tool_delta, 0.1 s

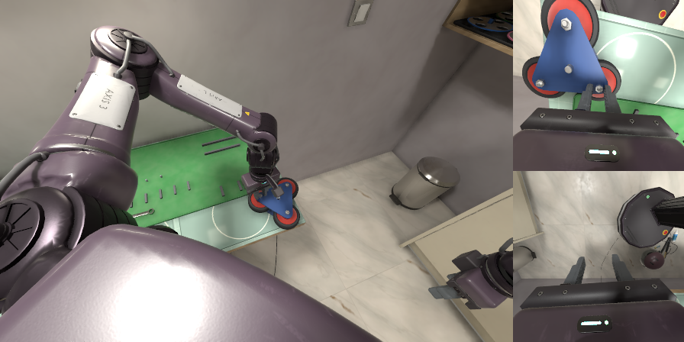R 409 501 55, -1 100 0, -91 0 -42, 50. L 12 616 346, 0 100 0, -90 0 -43, 21. Base. Head 30 54. Camera 1474, 0 81 58, 100 0 0

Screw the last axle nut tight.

R500500500 L501502499500500465506 B500500500 E500500
